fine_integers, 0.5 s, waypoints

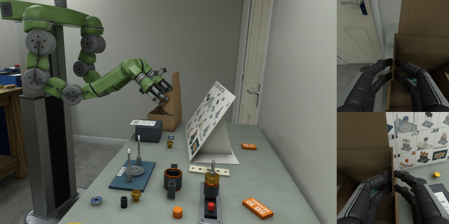R 606 45 163, 77 9 -63, 10 -99 -1, 0, tips 18 -6 147, 18 8 147, -18 8 146, -18 -6 146. L 585 227 162, 77 10 -62, 14 -99 0, 0, tips 18 8 146, 18 -6 146, -18 -7 146, -18 7 146. Base. Camera 1022 -1122 432, -31 92 -26, 94 33 3
60568,4461,16262,-27820,-1387,-13304,0,1833,-584,14681,1842,792,14700,-1842,834,14620,-1842,-593,14559,58465,22695,16171,-27755,-1922,-13343,0,1837,808,14617,1842,-597,14637,-1842,-674,14649,-1842,728,14578,0,0,0

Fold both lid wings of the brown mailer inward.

58299,4457,13603,-24945,-488,-18050,0,1841,490,14234,1842,-738,14022,-1842,-544,14019,-1842,266,14201,56250,22197,13538,-24686,-2493,-17864,0,1842,-25,14266,1842,724,13992,-1842,758,13993,-1842,-424,14037,9,-8,3
